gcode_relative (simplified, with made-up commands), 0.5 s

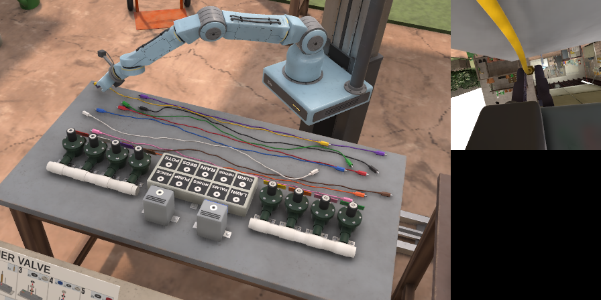R 796 -328 36, 49 -58 -65, 79 62 3, 13. Base. Camera 1264 1303 1268, -39 -60 -69, -86 52 3

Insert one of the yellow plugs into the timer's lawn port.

G91 G1 X-47.3 Y49.9 Z49.4 A14.8 B-0.1 C-10.4 S0.0
